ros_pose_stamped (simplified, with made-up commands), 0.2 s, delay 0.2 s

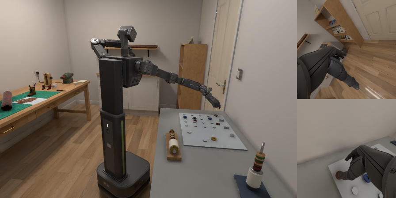R 513 -664 95, 40 -19 -90, -41 -91 1, 25, tips 12 13 105, 12 66 105, 5 37 62, -8 34 55, -18 33 50. L 443 266 433, 0 0 -100, -100 0 0, 81, tips 13 10 103, 18 -89 104, 3 -89 105, -11 -90 102, -24 -88 86. Base. Camera -973 -1018 626, 76 57 -31, 60 -80 2
right_pose: {position: {x: 0.5129, y: -0.6636, z: 0.0952}, orientation: {x: 0.953, y: -0.202, z: 0.220, w: 0.054}}
right_gripper: {position: 0.0254}
right_thumb: {thumb_x: 0.0124, thumb_y: 0.0131, thumb_z: 0.1045}
right_index: {index_x: 0.0125, index_y: 0.0656, index_z: 0.1055}
right_middle: {middle_x: 0.0055, middle_y: 0.0366, middle_z: 0.0619}
right_ring: {ring_x: -0.0084, ring_y: 0.0338, ring_z: 0.0552}
right_little: {little_x: -0.0175, little_y: 0.0329, little_z: 0.0500}
left_pose: {position: {x: 0.4433, y: 0.2656, z: 0.4326}, orientation: {x: 0.707, y: -0.707, z: 0.000, w: 0.001}}
left_gripper: {position: 0.0806}
left_thumb: {thumb_x: 0.0126, thumb_y: 0.0103, thumb_z: 0.1033}
left_index: {index_x: 0.0177, index_y: -0.0890, index_z: 0.1043}
left_middle: {middle_x: 0.0034, middle_y: -0.0895, middle_z: 0.1053}
left_ring: {ring_x: -0.0106, ring_y: -0.0901, ring_z: 0.1021}
left_little: {little_x: -0.0237, little_y: -0.0878, little_z: 0.0858}
base: {forward: 0.0000, left: 0.0000, turn_left: 0.000}

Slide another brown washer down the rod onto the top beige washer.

right_pose: {position: {x: 0.5121, y: -0.6657, z: 0.0446}, orientation: {x: 0.953, y: -0.202, z: 0.220, w: 0.053}}
right_gripper: {position: 0.0255}
right_thumb: {thumb_x: 0.0123, thumb_y: 0.0132, thumb_z: 0.1045}
right_index: {index_x: 0.0125, index_y: 0.0660, index_z: 0.1054}
right_middle: {middle_x: 0.0055, middle_y: 0.0367, middle_z: 0.0615}
right_ring: {ring_x: -0.0085, ring_y: 0.0337, ring_z: 0.0552}
right_little: {little_x: -0.0177, little_y: 0.0330, little_z: 0.0498}
left_pose: {position: {x: 0.4431, y: 0.2649, z: 0.4328}, orientation: {x: 0.708, y: -0.707, z: -0.001, w: 0.001}}
